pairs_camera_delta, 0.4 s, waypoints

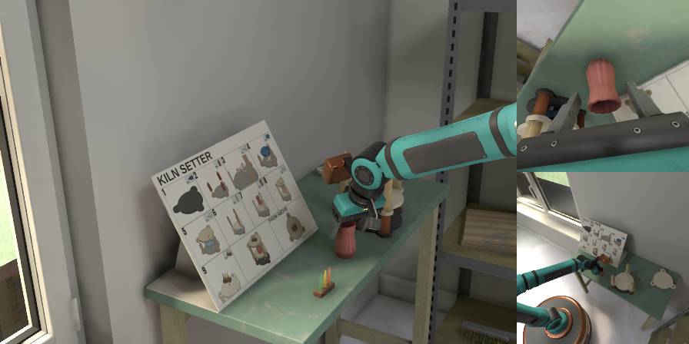R 208 136 1578, -18 67 72, -90 19 -39, 74. Camera 789, -3 -93 -37

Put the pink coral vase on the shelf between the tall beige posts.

position x=-2 y=+11 z=+12 rotation rx=+0.1 ry=+0.0 rz=+0.0
